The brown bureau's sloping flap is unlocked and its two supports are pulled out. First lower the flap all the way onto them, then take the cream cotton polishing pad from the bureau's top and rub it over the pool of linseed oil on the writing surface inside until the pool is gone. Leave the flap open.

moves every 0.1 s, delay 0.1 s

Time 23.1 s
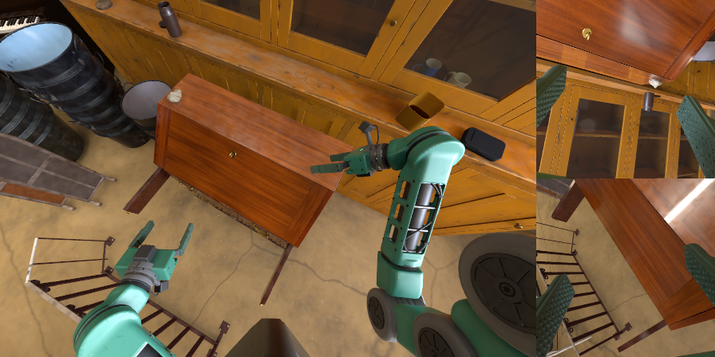C568 R541629314436573524571543555104e574627220 L426638269500558581400492505104e498620156 E458569

B491549413
B491548414
B491547417
B491546420
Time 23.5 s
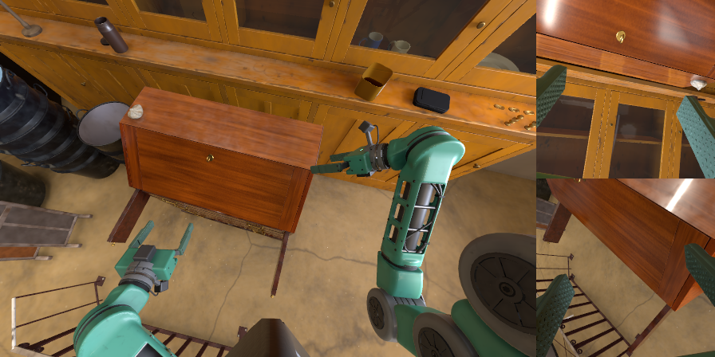C568 R541629314436573524571543555104e573627216 L426638269500558581400492505104e495620155 E458569

B492544422
B492541427
B493537433
B493533441
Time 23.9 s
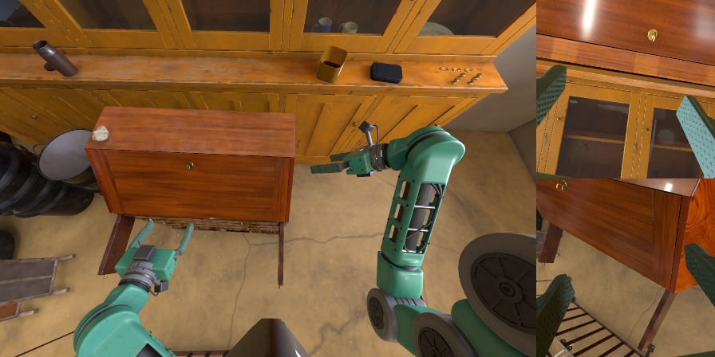C568 R541629314436573524571544555104e574627219 L426638269500558581400492505104e497620156 E458569

B494528449
B494523459
B495518468
B497512480
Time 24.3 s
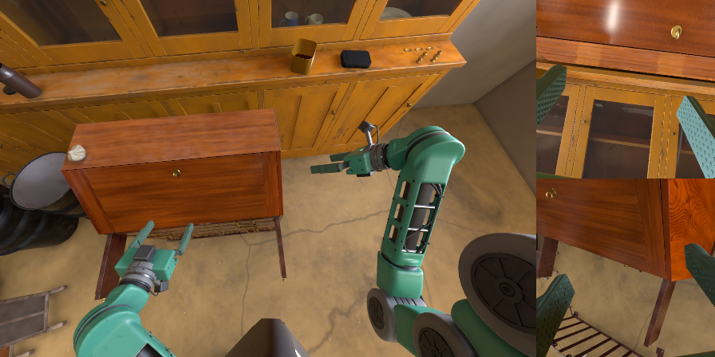C568 R541629314436573524571543555104e573627216 L426638269500558581400492505104e495620155 E458569

B499506490
hold
hold
hold
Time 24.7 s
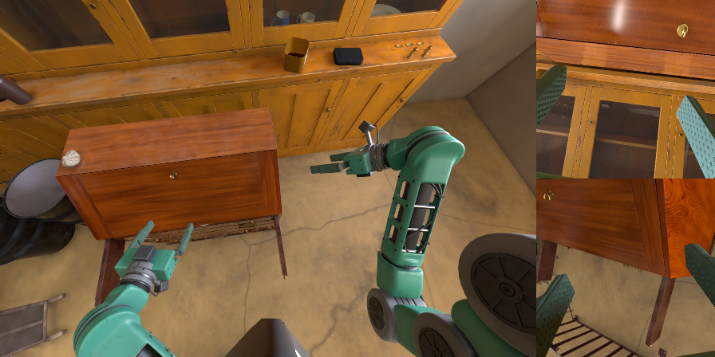C568 R541629314437573524571543555104e573628216 L426638269500558581400492505104e495620155 E458569

hold
E503499
E517497
E542492
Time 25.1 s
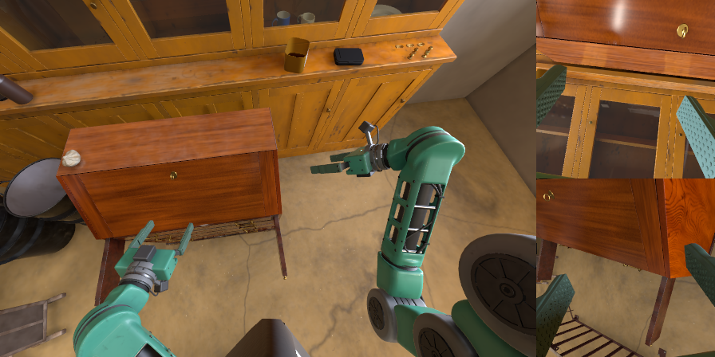C568 R543629313437573526573543553104e572628214 L427638271502558581401492508104e493620155 E460568

E574487
E606481
E632476
E653472
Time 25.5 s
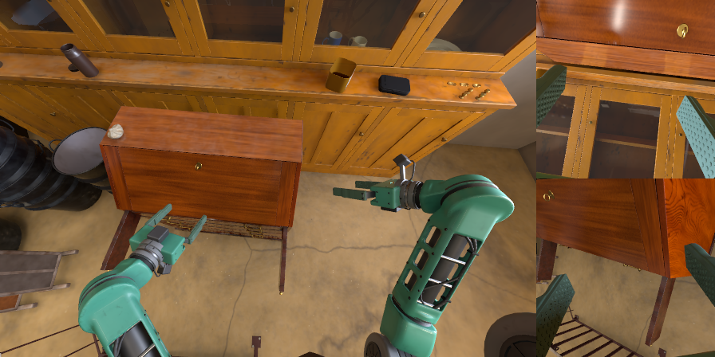C564 R566630292450573546587543525104e559628189 L443639292530558576410492542104e464621161 E480565

E665470
E669469
E664470
E649472
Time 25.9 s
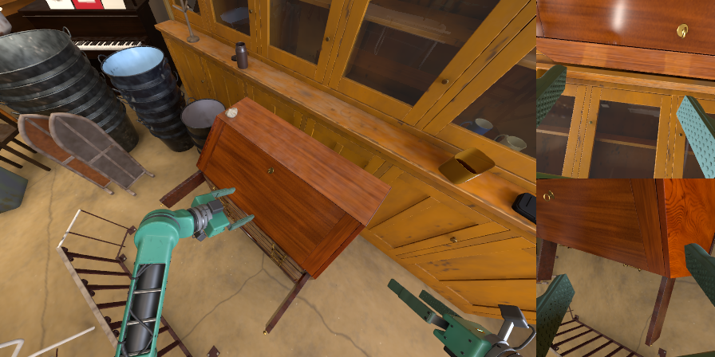C557 R585631235491573567583543464104e515630159 L490641313571558539457492590104e424623198 E519558

E627476
E598482
E564488
hold
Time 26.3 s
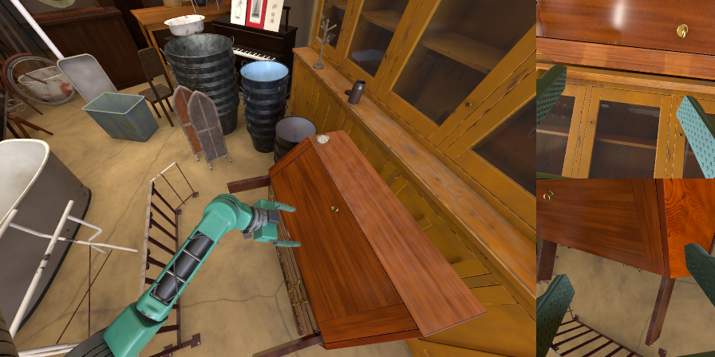C552 R574633193523573564556543430104e477631159 L528642306581558501504492600104e415624236 E547552

hold
hold
hold
hold
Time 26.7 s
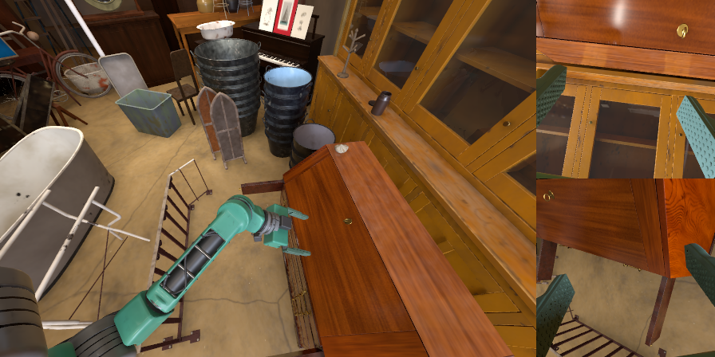C552 R573633190525573563554543428104e474632160 L530642305581558499507492599104e415624238 E549552

hold
hold
hold
L501501501502501500500
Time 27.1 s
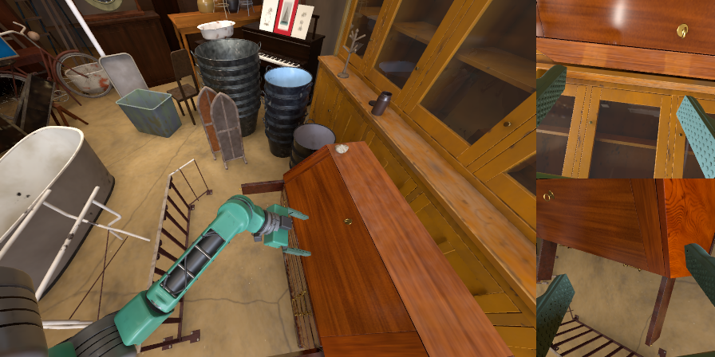C552 R573633190525573563554543428104e474632160 L530642305581558499507492599104e415624238 E549552

L503502502504503501500
L505503504507506501500
L507504506510508502500
L509506508513510502500
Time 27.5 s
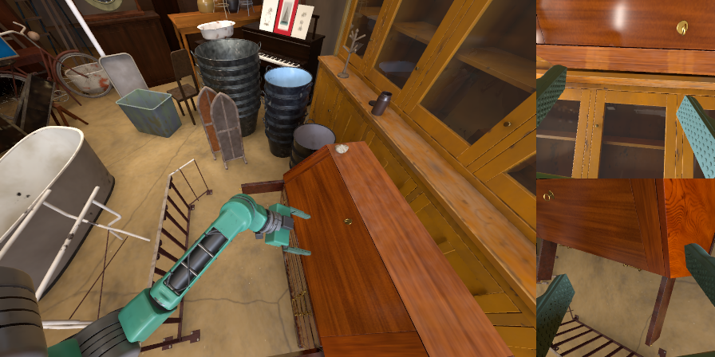C552 R573633190525573563554543428104e474632160 L532644307580560498514483598104e417625241 E549552

L511505509516513503500
L513506511519515503500
L515506513521517504500
L517506514523519504500
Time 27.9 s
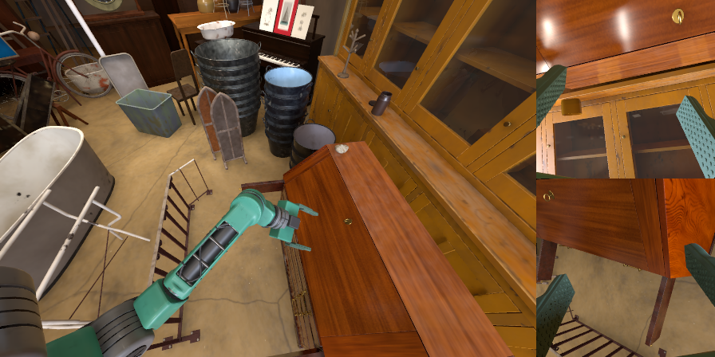C552 R573633190525573563554543428104e474632160 L537646311577563498534461585104e423626247 E549552

L519503516524521504500
L520503517526523504500
L521501518527525505500
L522499518528526505500
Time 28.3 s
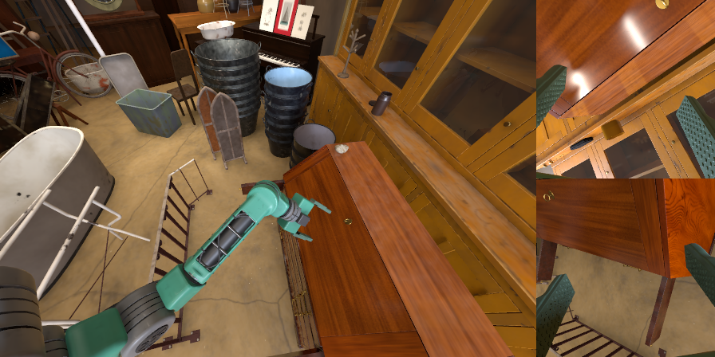C552 R573633190525573563554543428104e474632160 L545647318573569497560439552104e432626256 E549552

Re500499500 L524496519529527505500e529497525
L524494519528528505500
L525491519528529506500
L524488519528529506500
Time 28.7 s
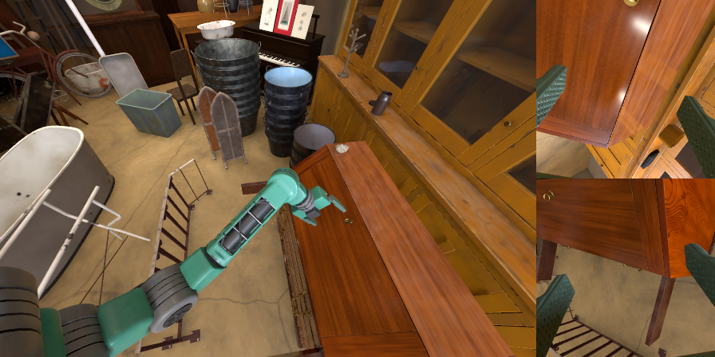C552 R573632190525573563554543428104e474631160 L556644326566575499575435491104e444623266 E549552

L524486517527530506500
L522484517526529506500
L522481517525529505500
L520481514524528505500
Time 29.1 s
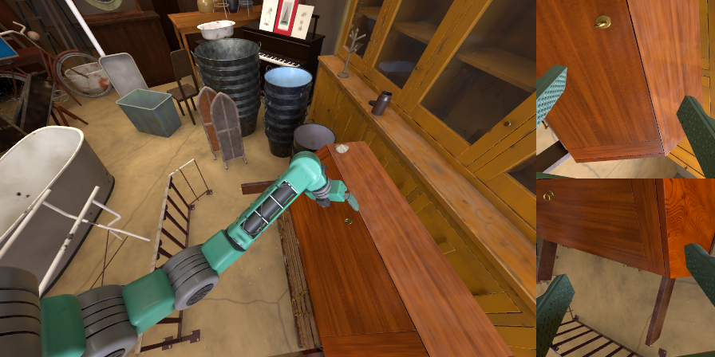C552 R573632190525573563554543428104e474631160 L565638333560580501565452441104e456616274 E549552

L519480513522528506500
L517479511520526506500
L515478511518524505500
L513480509517522504500
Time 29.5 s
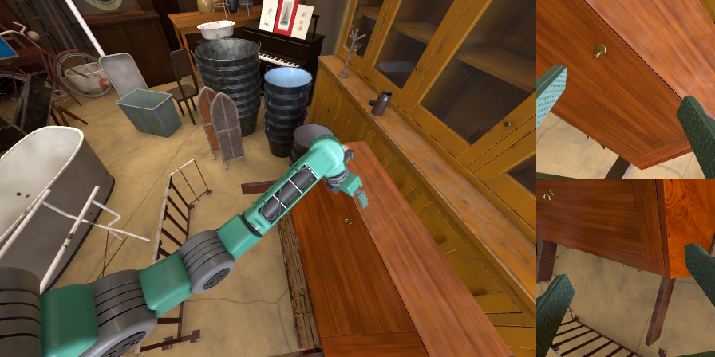C552 R573632190525573563554543428104e474631160 L571630337555584503544474414104e466607280 E549552

L512481507515520504500
L510483505513517504500
L507485505510514504500
L505488504508511503500
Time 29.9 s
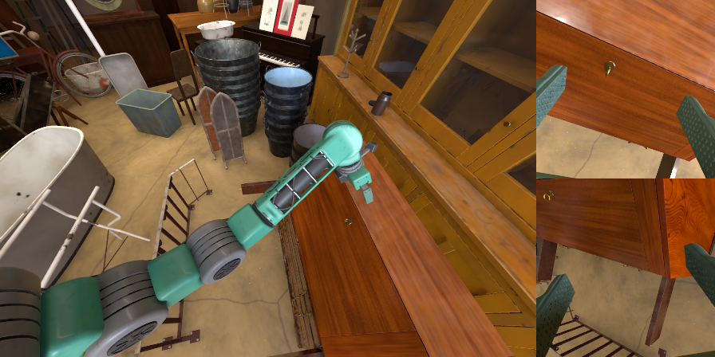C552 R573632190525573563554543428104e474631160 L575623339551586505521494402104e471600283 E549552

L504491503506508502500
L503494501504506501500
hold
hold
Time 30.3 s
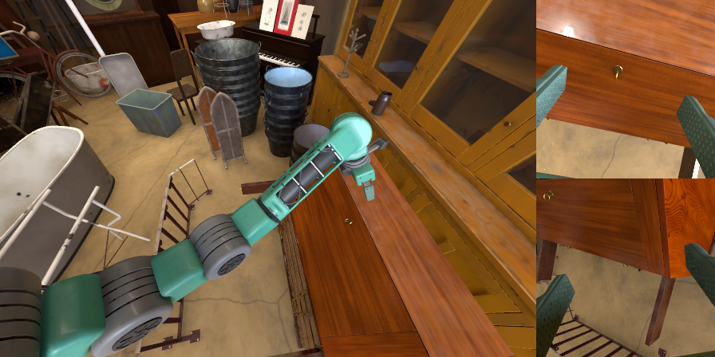C552 R573632190525573563554543428104e474631160 L577620340550586506512500401104e473597284 E549552

hold
hold
hold
R500501500 L500501500
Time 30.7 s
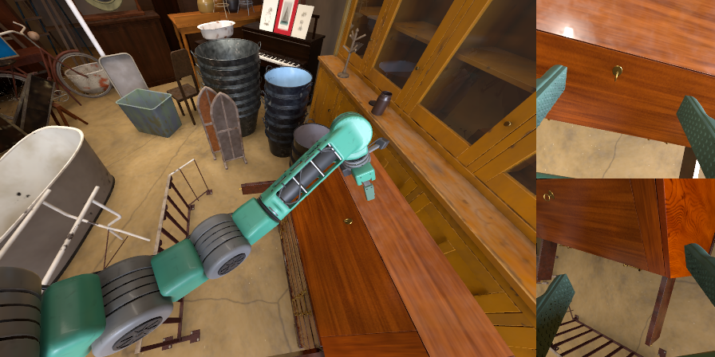C552 R573632190525573563554543428104e474631160 L577620340550587506512500401104e473597284 E549552

R500504500e500505500 L500504500e500505500
R500510500e501511500 L500510500e500510500
R500515500e501517500 L500516500e500516500
R500519500e500520500 L500519500e500520500
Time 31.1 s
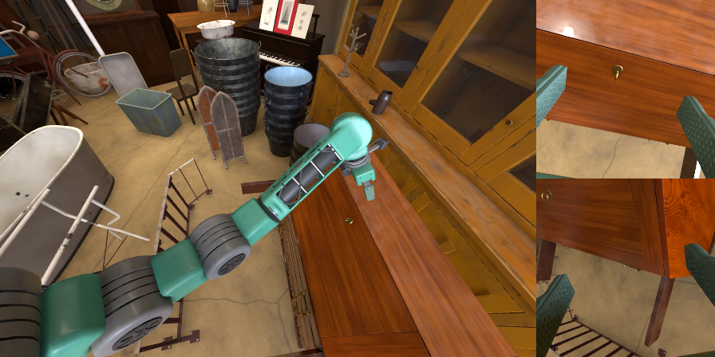C552 R573632190525573563554543428104e474630160 L577621340550587506512500401104e473596284 E549552

R500524500e500524500 L500524500e500524500
R500529500e498526500 L500528500e500526500
R500530500e497525500 L500530500e499527499
R500528500e498524500 L500528500e500526499
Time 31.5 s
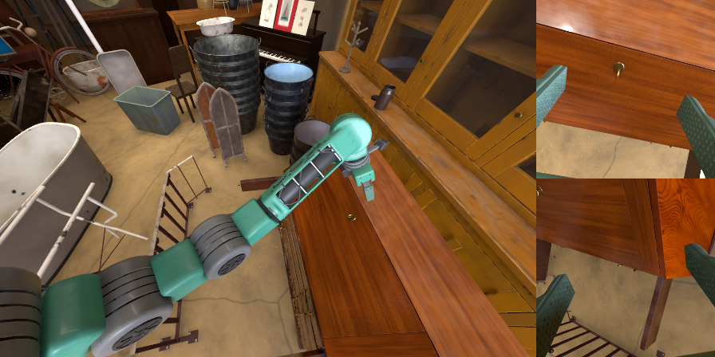C552 R573634190525573563554543428104e474630160 L577622340550587506512500401104e473597284 E549552

R500525500e499525500 L500525500e500525500
R500524500e500525500 L500524500e500525500
R500525500e500525500 L500524500e500525500
R500525500e500525500 L500525500e500525500
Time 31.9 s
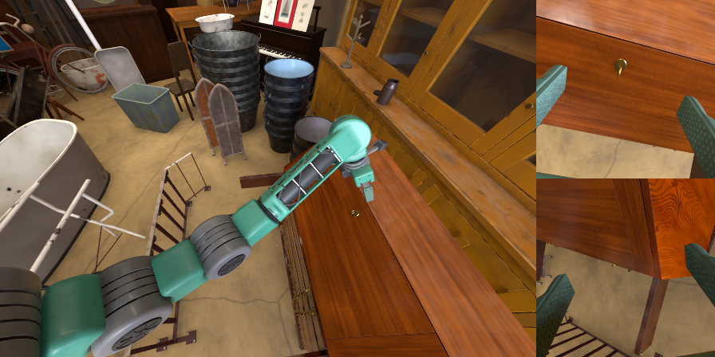C552 R573635190525573563554543428104e474630160 L577622340550587506512500401104e473597284 E549552

R500523500e500524500 L500523500e500523500
R500523500e500523500 L500523500e500523500
R500522500e500523500 L500522500e500523500
R500523500e500523500 L500523500e501523500
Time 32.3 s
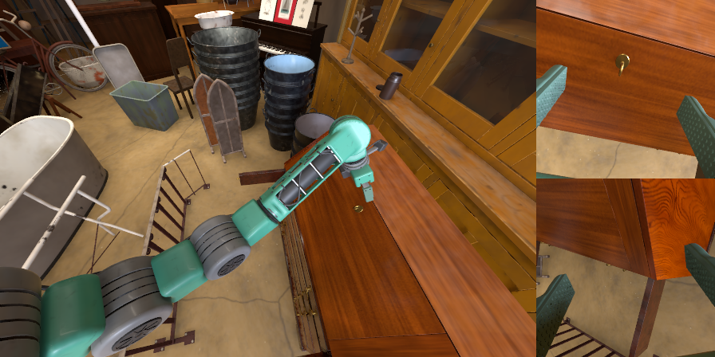C552 R573635190525573563554543428104e474631160 L577623340550587506512500401104e473599284 E549552

R500522500e500523500 L500522500e500522500
R500523500e500523500 L500523500e500523500
R500523500e500523500 L500523500e500523500
R500523500e500523500 L500522500e501523500
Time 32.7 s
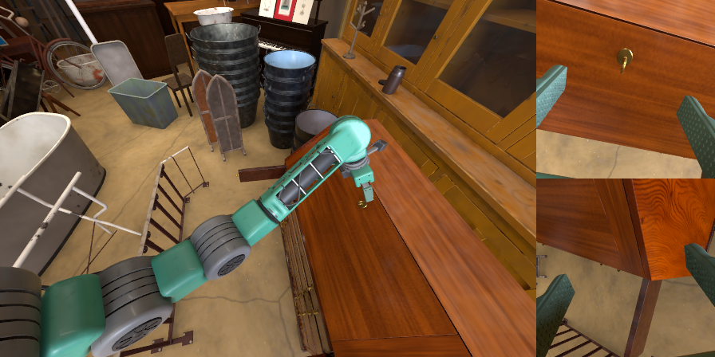C552 R573635190525573563554543428104e474630160 L577622340550587506512500401104e473597284 E549552

R500523500e500523500 L500523500e500523500
R500523500e500523500 L500523500e500523500
R500523500e500523500 L500524500e500523500
R500521500e500522500 L500521500e500522500
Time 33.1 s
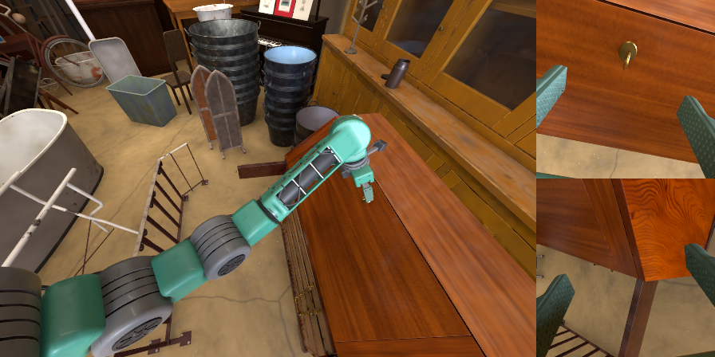C552 R573635190525573563554543428104e474631160 L577622340550587506512500401104e473599284 E549552

R500519500e502523500 L500519500e501521500
R500515500e503522500 L500514500e501518501
R500509500e503514500 L500509500e501512501
hold
